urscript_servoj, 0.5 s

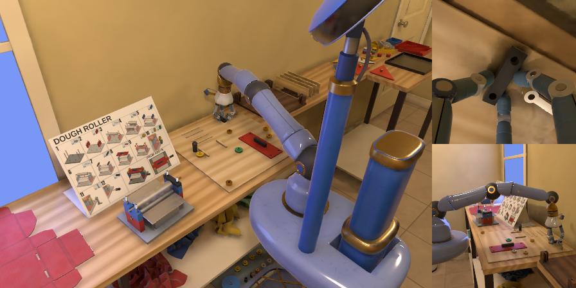R joints 11 67 -20 38 20 71 70, 702 -192 25, 10 -1 -100, -6 -100 1, 27, tips 0 -22 147, 18 11 147, -19 11 147. Torso joints 517. Base. Camera -396 796 909, 62 -53 -58, -66 -75 -1
servoj([0.1886, 1.1733, -0.3438, 0.6639, 0.3545, 1.2433, 1.2172])
rq_move(206)
set_thumb([0.000, -0.022, 0.147])
set_index([0.018, 0.011, 0.147])
set_middle([-0.019, 0.011, 0.147])
set_torso([0.517])
set_base([0.000, 0.000, 0.0000])

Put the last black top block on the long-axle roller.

servoj([0.1889, 1.1730, -0.3425, 0.6665, 0.3561, 1.2398, 1.2165])
rq_move(250)
set_thumb([0.000, -0.011, 0.142])
set_index([0.008, 0.005, 0.142])
set_middle([-0.008, 0.005, 0.141])
set_base([0.000, 0.000, 0.0001])
